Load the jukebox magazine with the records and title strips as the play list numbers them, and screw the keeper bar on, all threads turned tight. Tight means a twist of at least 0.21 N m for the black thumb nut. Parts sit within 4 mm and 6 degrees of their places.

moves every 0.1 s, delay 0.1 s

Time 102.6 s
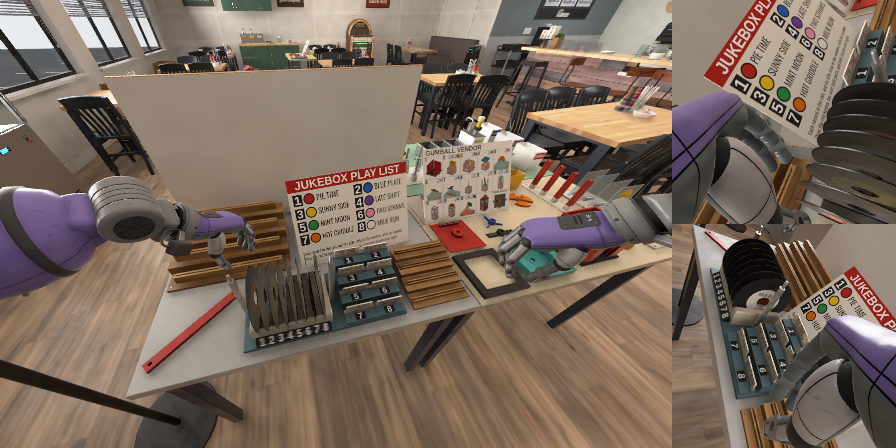C542 R582586313499600500410499544014t516532625i521561626m504561626r487562622e623532234 L439598333500600500464500407046t515484625i521423626m504422625r487423622e376541259 E506542

L458503492500463500500
L458504490500463499500
L460504488500463499500
L461505486500463499500
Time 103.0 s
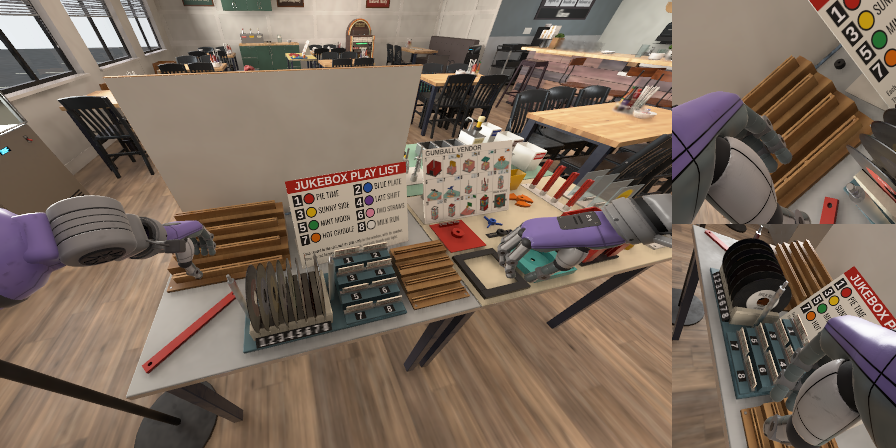C542 R582586313499600500410499544014t516532625i521561626m504561626r487562622e623532234 L424599329501600501511500401046t515484625i521423626m504422625r487423622e374537252 E506542

L461506485501463499500
L462508485501463499500
L466513487500462499500
L471521488500465499500
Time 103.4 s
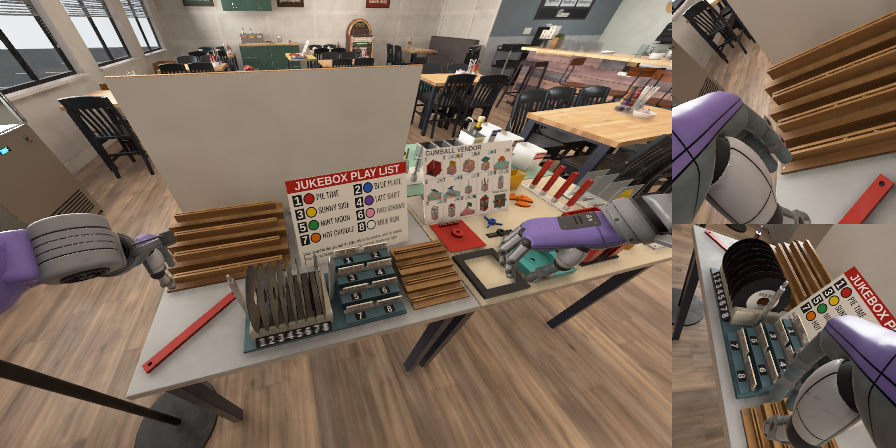C542 R582586313499600500410499544014t516532625i521561626m504561626r487562622e623532234 L407602323502600503562501421046t515484625i521423626m504422625r487423622e373533247 E506542

L478537491500477499500
L484550494
L492556497
L498554499
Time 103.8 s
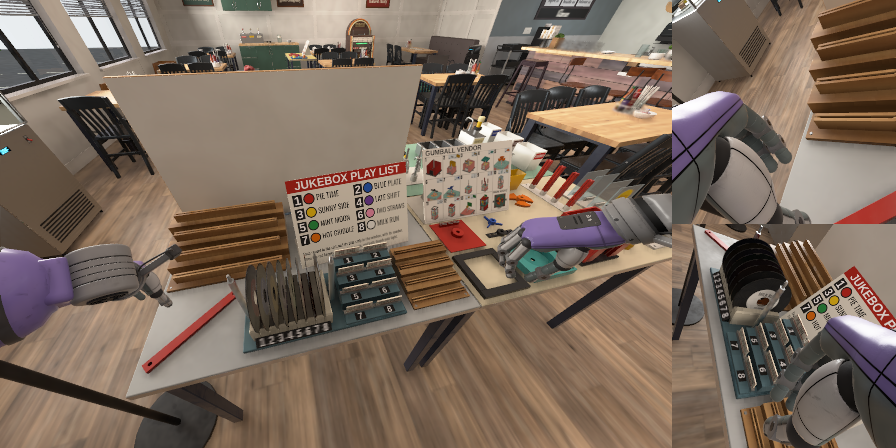C542 R582586313499600500410499544014t516532625i521561626m504561626r487562622e623532234 L398621320503600504581500441046t515484625i521423626m504422625r487423622e374540251 E506542

L500555499e508527516
L500551500
L501542500
L501531499
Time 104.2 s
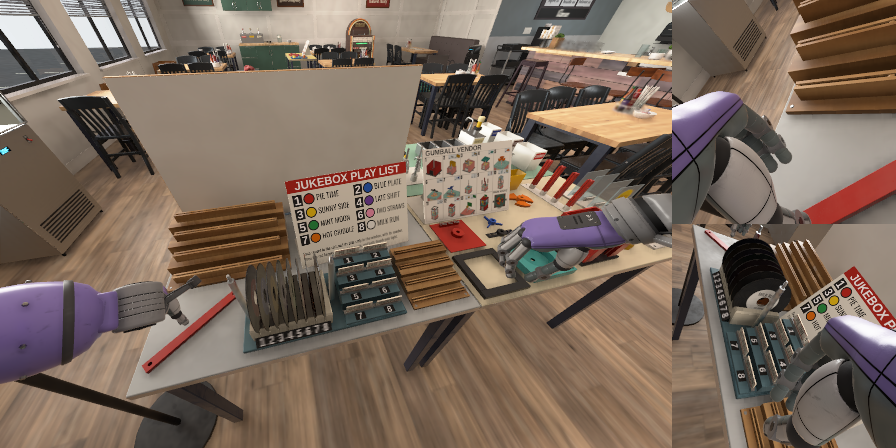C542 R582586313499600500410499544014t516532625i521561626m504561626r487562622e623532234 L398643320503600503581500441046t515484625i521423626m504422625r487423622e377551257 E506542

L500516500
hold
hold
hold
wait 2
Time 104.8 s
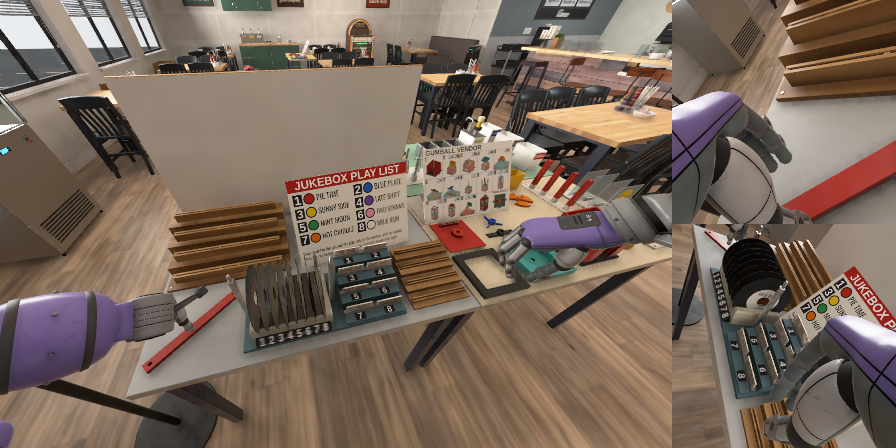C542 R582586313499600500410499544014t516532625i521561626m504561626r487562622e623532234 L398647320503600504581500441046t515484625i521423626m504422625r487423622e378553257 E506542

hold
L500499501
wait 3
L501507500
L503514501
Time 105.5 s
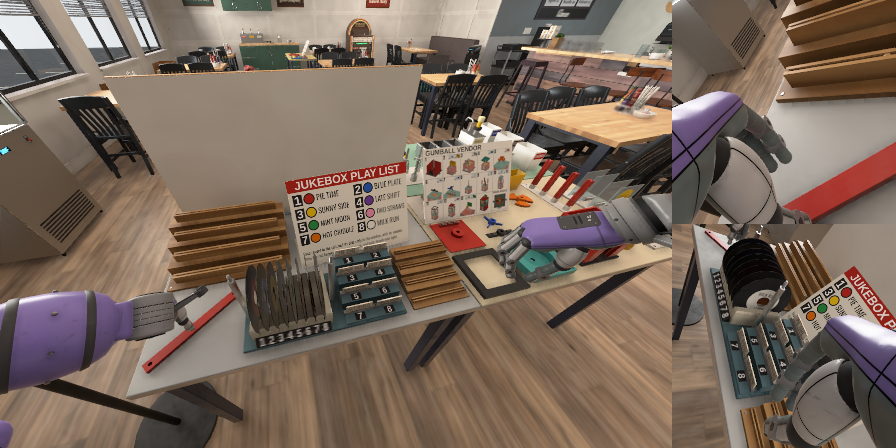C542 R582586313499600500410499544014t516532625i521561626m504561626r487562622e623532234 L398647320503600504581500441046t515484625i521423626m504422625r487423622e378554258 E506542

L503519501
L502521500
L502519499
L501514500
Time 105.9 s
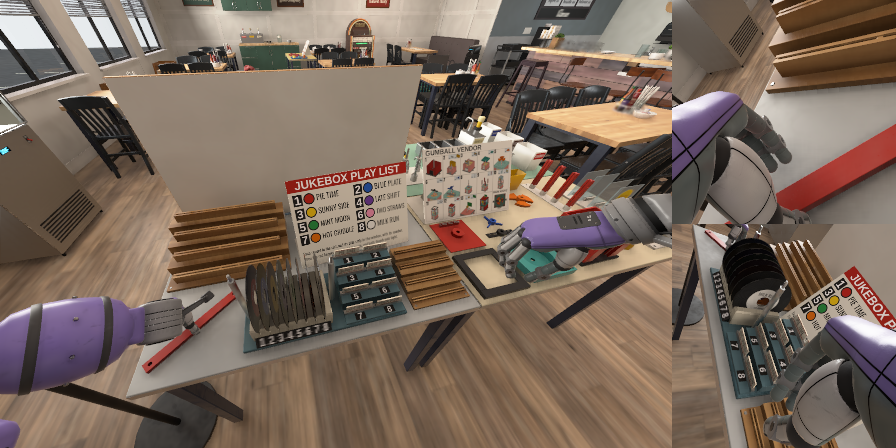C542 R582586313499600500410499544014t516532625i521561626m504561626r487562622e623532234 L399655320503600504581500441046t515484625i521423626m504422625r487423622e381560260 E506542

L500508500
hold
hold
Lt500493500i500506500m500504501r500506500
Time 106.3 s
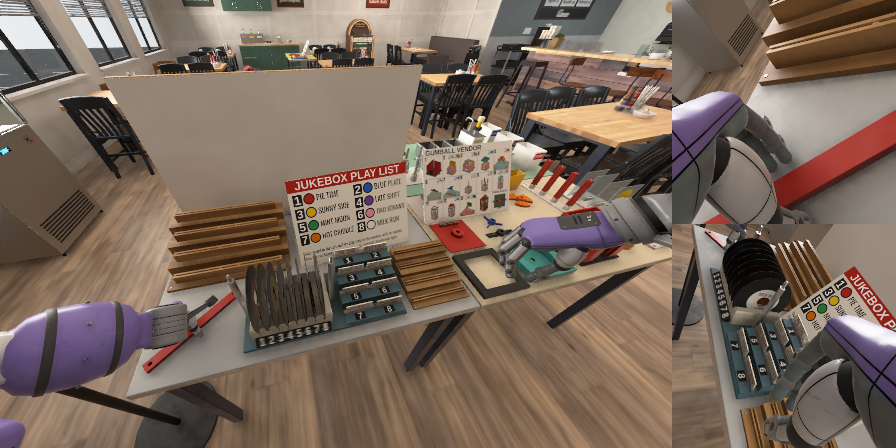C542 R582586313499600500410499544014t516532625i521561626m504561626r487562622e623532234 L399658320503600504581500441046t515484625i521423626m504423625r487423622e381561260 E506542

hold
Li500506500r500506500
Lt500495500i500506500m500505500r500506500
Lt500495500i500506500m500505500r500506500
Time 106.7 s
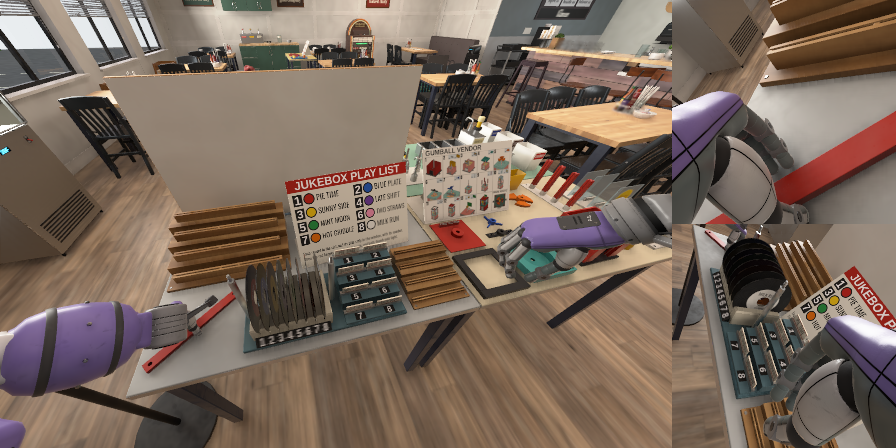C542 R582586313499600500410499544014t516532625i521561626m504561626r487562622e623532234 L399658320502600504581501441036t515478625i521429626m504425625r487429622e381561260 E506542

Lt500495500i500506500m500505500r500506500
Lt500494500i500506500m500505500r500506500
Lt500493499i500507499m500505500r500506499
Lt500493499i500505499m500505500
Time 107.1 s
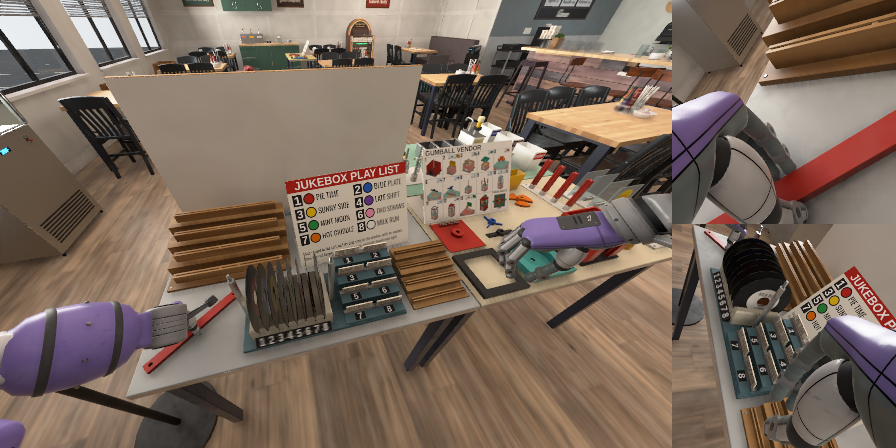C542 R582586313499600500410499544014t516532625i521561626m504561626r487562622e623532234 L400658320503600504580500441026t515475625i521436626m504432625r487437622e381561260 E506542

Lt500497499i500501499m500505500r501501499
Lm500505500
Lm500505500
Lt501494499m501500500
Lt501487497i500505499m501501499
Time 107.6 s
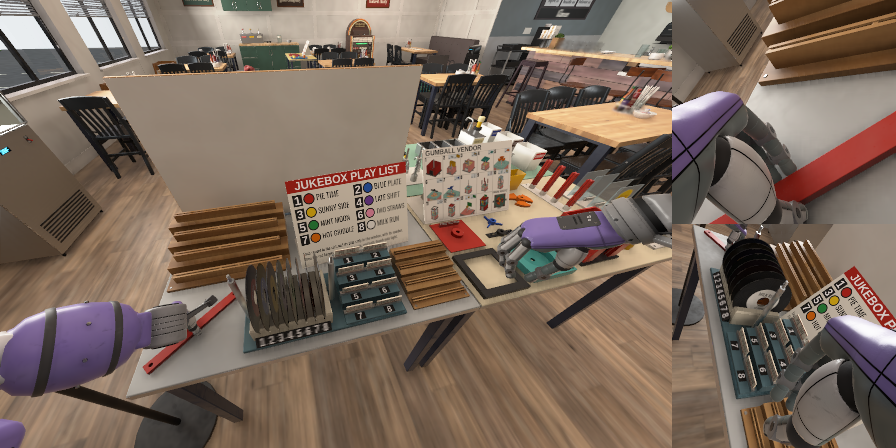C542 R582586313499600500410499544014t516532625i521561626m504561626r487562622e623532234 L399658320503600504580500441023t515476625i521437625m504438625r488438621e381561260 E506542

Lt502480495i500508498m500502499r500501500
Lt502479494i500509497m500504498r500502499
L500498500t501480495
L500491500t501481495i499509497r500503499
L499484501i499510497r500502499
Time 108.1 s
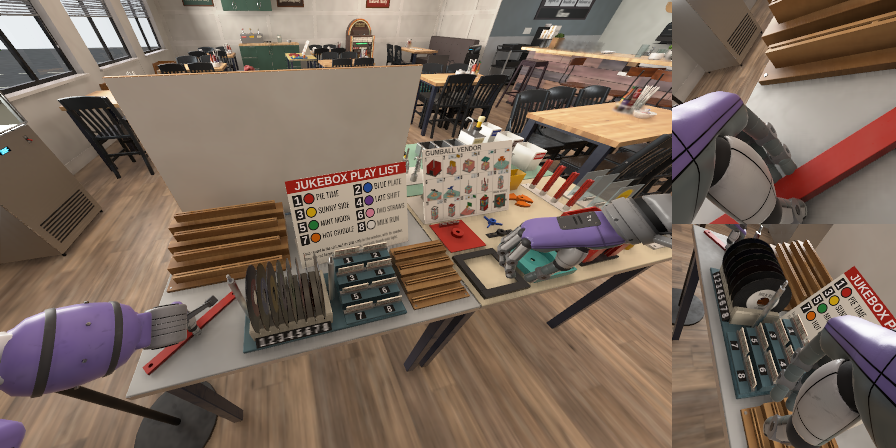C542 R582586313499600500410499544014t516532625i521561626m504561626r487562622e623532234 L400656320503600504581500441021t515473624i521437625m504437625r488438621e381560259 E506542

L500482500m500505498
L500485500
hold
hold
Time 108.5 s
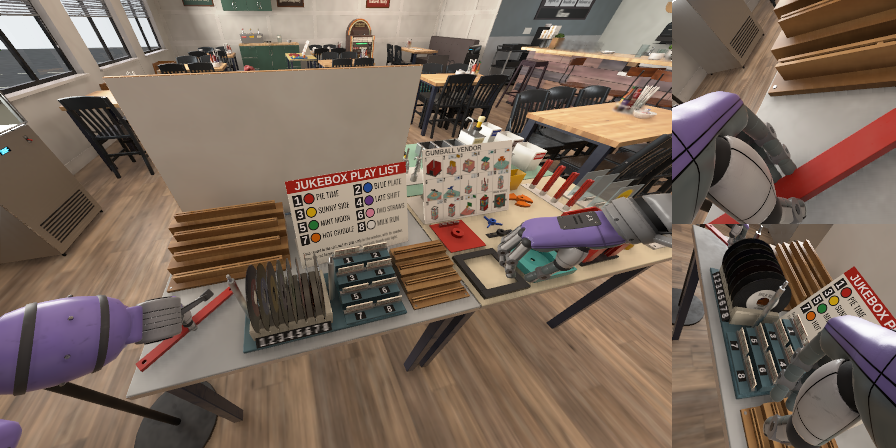C542 R582586313499600500410499544014t516532625i521561626m504561626r487562622e623532234 L399651320503600504581500441021t515473624i521437625m504437625r488438621e379557258 E506542

hold
hold
L500487500
L500473500
L500456500
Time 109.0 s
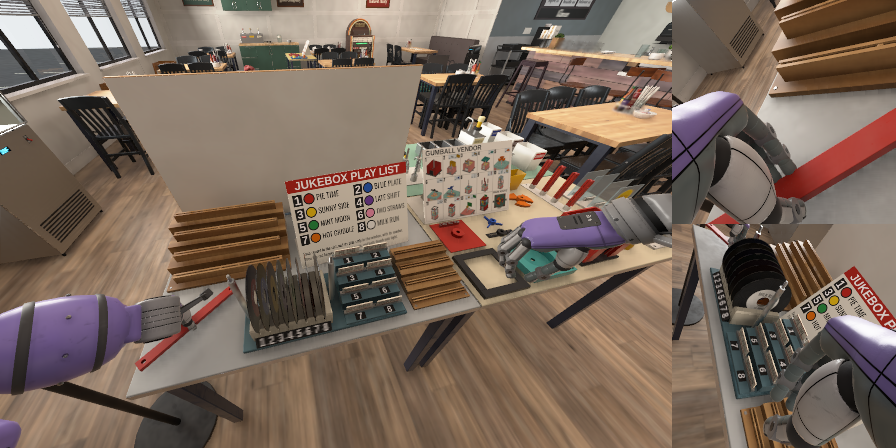C542 R582586313499600500410499544014t516532625i521561626m504561626r487562622e623532234 L400647320503600504581500441021t515473624i521437625m504437625r488438621e378553257 E506542

L500446499
L500439500
L500438500
L500436500
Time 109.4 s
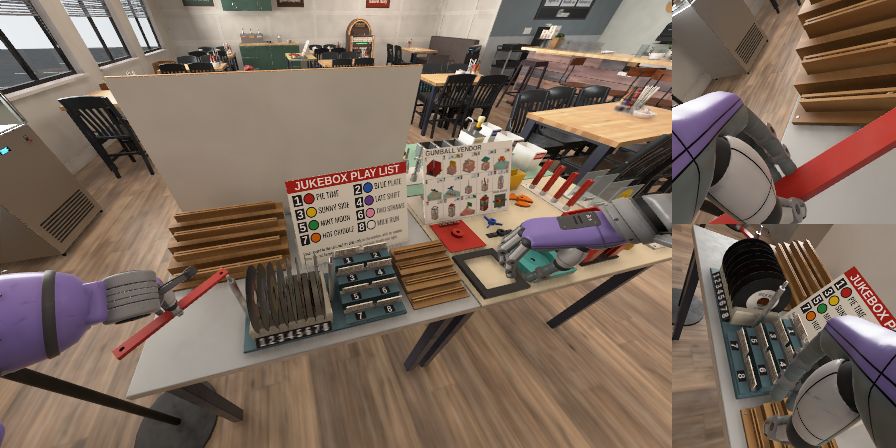C542 R582586313499600500410499544014t516532625i521561626m504561626r487562622e623532234 L400624320503600504581500441021t515473624i521437625m504437625r488438621e374540251 E506542

L503438501500501500500
L519449504500506500500
L537460509500512500500
L550480512500517500500t500482495
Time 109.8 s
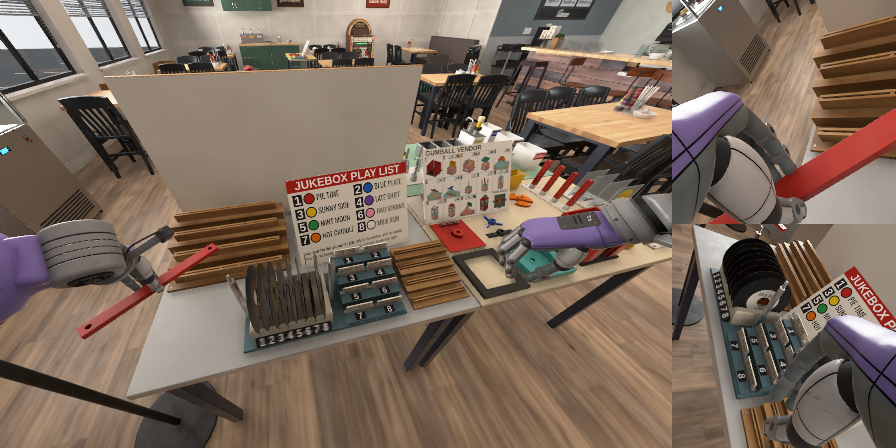C542 R582586313499600500410499544014t516532625i521561626m504561626r487562622e623532234 L405600321503600504577501436021t515473624i521437625m504437625r488438621e373535250 E506542

L559492514501520500500e510523533
L561499514501520499500
L561499515502520499500
L562500514501520499500
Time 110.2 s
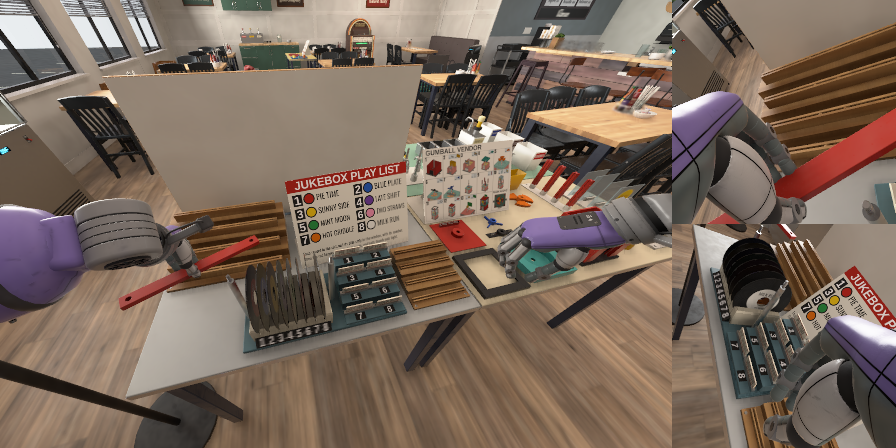C542 R582585313500600500410500544014t516532625i521561626m504561626r487562622e623532234 L430596327504600504556501417021t515473624i521437625m504437625r488438621e379546265 E506542

L562499514501520500500
L561500514502521500500
L557501513502520499500e527515531
L539508509501513499500e520510520
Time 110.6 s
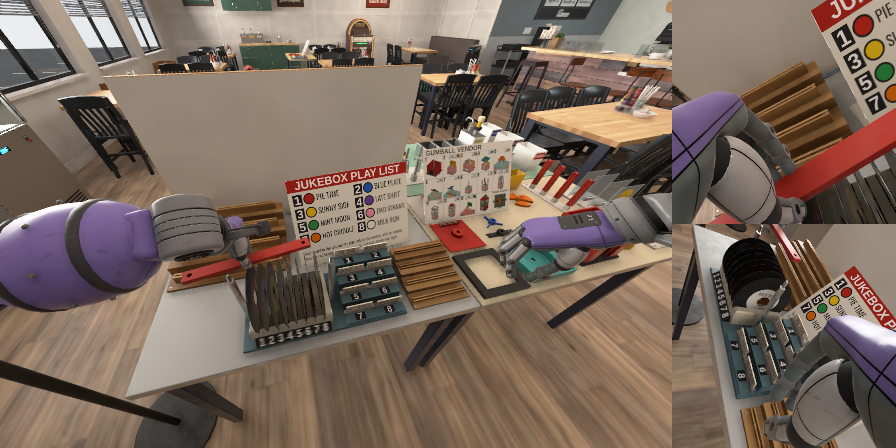C542 R582585313500600500410500544014t516532625i521561626m504561626r487562622e623532234 L453597332505600505532503405021t515473624i521437625m504437625r488438621e388554277 E506542

L521514504501506499500t499483495i500511496e512509510
L508512501500502499500
L502503500
hold
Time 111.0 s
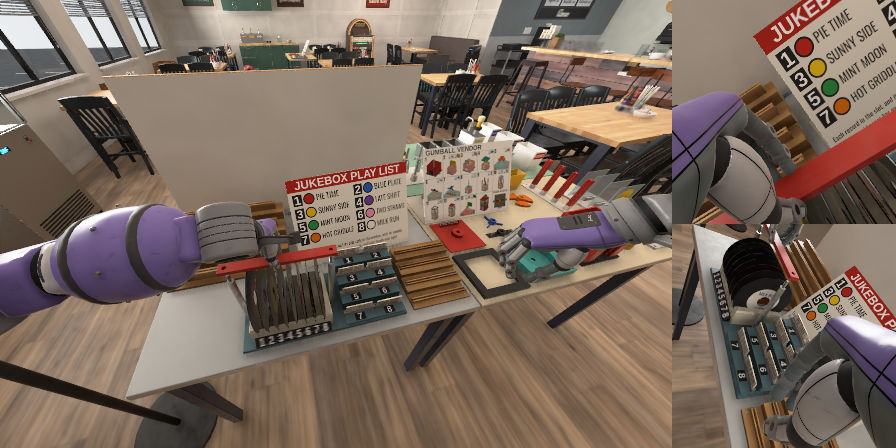C542 R582585313499600500410499544014t516532625i521561626m504561626r487562622e623532234 L464601335506600505520504402021t515473624i521438625m504437625r488437621e394558283 E506542

hold
hold
hold
L499506500500499500500
L498511500500498500500
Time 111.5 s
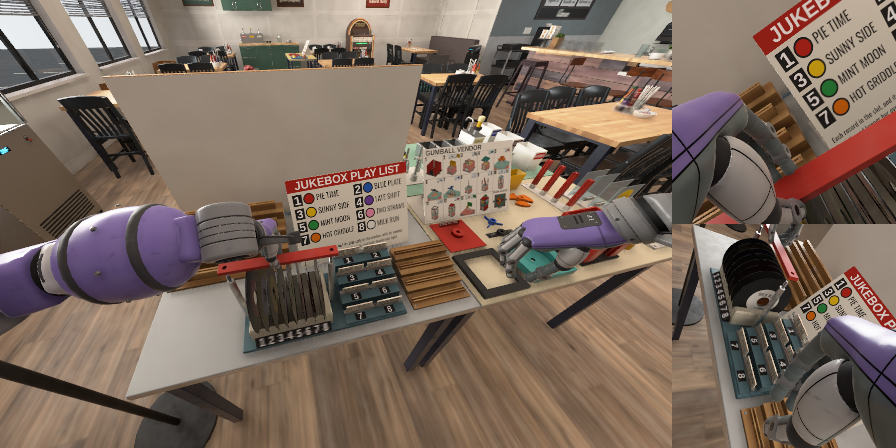C542 R582585313499600500410499544014t516532625i521561626m504561626r487562622e623532234 L464601335507600505520504402021t515473624i521438625m504437625r488437621e394558283 E506542

L498510499
L499505499
L500503500
L500503500
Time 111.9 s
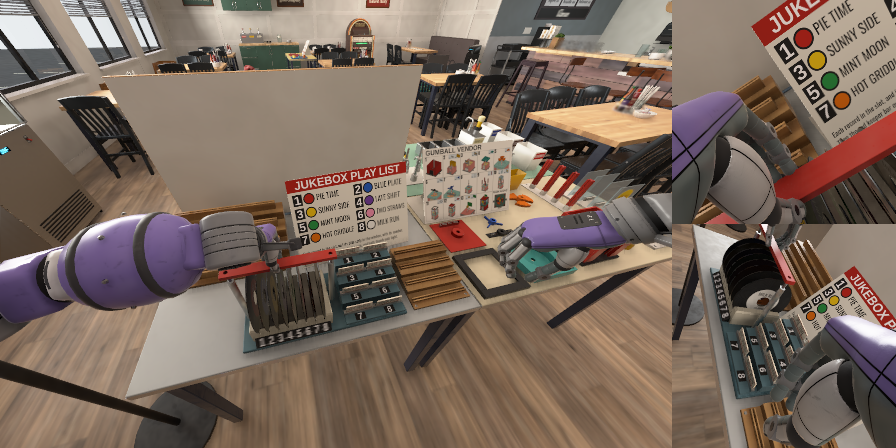C542 R582585313499600500410499544014t516532625i521561626m504561626r487562622e623532234 L464605334507600505522503402021t514473624i521438625m504437625r488437621e394559282 E506542

L500503500
L500503500
hold
hold
